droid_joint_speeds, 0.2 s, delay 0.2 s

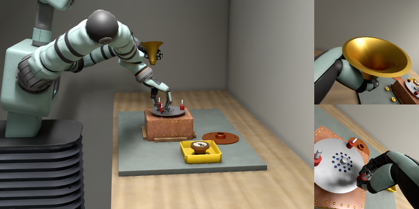R joints 129 65 -112 128 -137 85 -91, 492 -165 966, 3 1 -100, 94 -34 2, 8, tips 13 28 104, 20 49 105, 6 48 105. L joints 17 75 14 106 141 -56 50, 499 303 1078, 0 -95 -31, -100 0 0, 28, tips 13 -19 104, 20 -58 105, 5 -60 105. Torso joints 185. Base. Camera 349 -1661 1363, 8 97 -25, 100 -9 -1

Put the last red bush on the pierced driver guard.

[0.00, 0.00, 0.00, 0.01, -0.01, 0.00, 0.01, 0.88, -0.007, -0.029, 0.006, 0.003, 0.023, 0.006, 0.001, 0.023, 0.008, 0.00, 0.00, 0.00, 0.00, 0.00, 0.00, 0.00, 0.84, 0.000, 0.000, 0.000, 0.000, 0.000, 0.000, 0.000, 0.000, 0.000, 0.000, 0.000, 0.000, 0.00]
